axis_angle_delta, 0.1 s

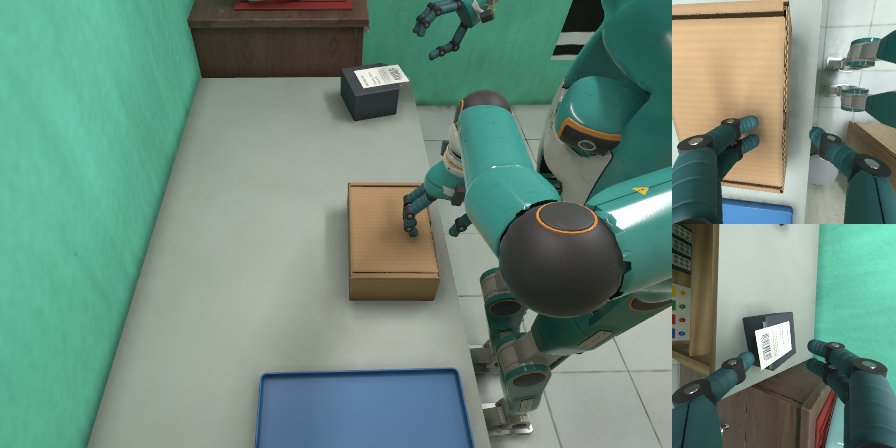R 287 -433 960, 79 29 -54, 54 9 84, 58, tips 0 -42 146, 12 34 147, -12 32 147. L 335 60 883, 12 -2 -99, -99 5 -12, 55, tips 0 37 146, 12 -36 146, -12 -35 146. Base. Camera 514 585 1500, -1 -65 -76, -100 2 0

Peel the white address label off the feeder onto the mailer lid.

right position: -0.8 -2.1 0.1; rotation: -0.69 -0.64 -0.33 5.5; gripper: 4.5; thumb: 0.0 0.9 0.0; index: 0.0 -0.6 -0.1; middle: 0.0 -0.5 -0.1
left position: 0.0 0.0 0.0; gripper: 5.4; thumb: 0.0 0.0 0.0; index: 0.0 0.0 0.0; middle: 0.0 0.0 0.0
base: 0.0 0.0 0.0
